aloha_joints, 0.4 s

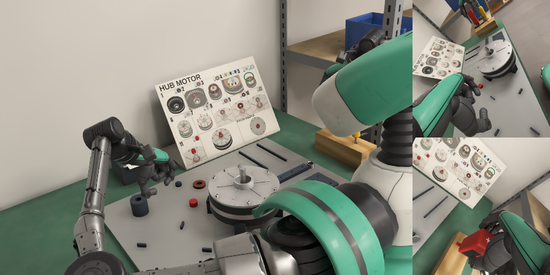R joints 94 80 -70 96 80 -71 17, 544 -430 205, 0 0 -100, 100 -1 0, 61, tips 15 9 124, 21 85 126, 4 85 125, -12 86 122, -27 84 110. L joints 84 67 -60 100 111 -80 -39, 485 236 191, -1 0 -100, -31 95 0, 16, tips 17 -25 106, 17 -69 108, 6 -44 74, -10 -40 66, -21 -39 60. Torso joints 236. Base. Camera -269 554 742, 76 -46 -46, -56 -83 -9
[1.464, 1.165, -1.042, 1.748, 1.943, -1.388, -0.677, 0.17, 0.017, -0.025, 0.106, 0.017, -0.069, 0.108, 0.006, -0.044, 0.074, -0.010, -0.040, 0.066, -0.021, -0.039, 0.060, 1.634, 1.389, -1.218, 1.673, 1.402, -1.234, 0.299, 0.64, 0.015, 0.009, 0.124, 0.021, 0.085, 0.126, 0.004, 0.085, 0.125, -0.012, 0.086, 0.122, -0.027, 0.084, 0.110, 0.236, 0.000, 0.000, 0.000]

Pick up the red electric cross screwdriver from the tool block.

[1.464, 1.165, -1.042, 1.749, 1.943, -1.388, -0.677, 0.16, 0.017, -0.025, 0.106, 0.017, -0.069, 0.108, 0.006, -0.044, 0.074, -0.010, -0.040, 0.066, -0.021, -0.039, 0.060, 1.625, 1.393, -1.221, 1.679, 1.398, -1.224, 0.304, 0.57, 0.015, 0.015, 0.124, 0.021, 0.080, 0.126, 0.004, 0.080, 0.125, -0.012, 0.081, 0.122, -0.028, 0.086, 0.109, 0.236, 0.000, 0.000, 0.000]
